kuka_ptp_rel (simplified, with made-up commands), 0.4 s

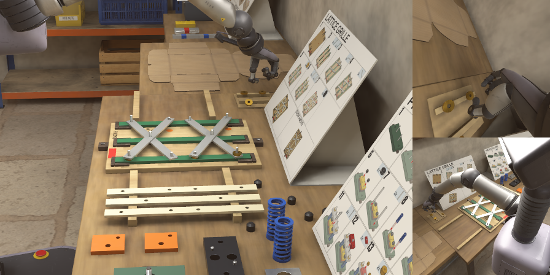R joints 113 4 2 62 27 -17 -42, 675 -139 46, 0 0 -100, 96 26 0, 18, tips 14 18 90, 14 61 91, 5 37 62, -8 34 55. Torso joints 728. Base. Camera -46 -1701 628, 31 86 -40, 94 -33 1

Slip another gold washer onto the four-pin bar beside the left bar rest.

PTP_REL {A1 -1.82, A2 0.52, A3 0.76, A4 -0.73, A5 -0.12, A6 1.06, A7 -0.74}
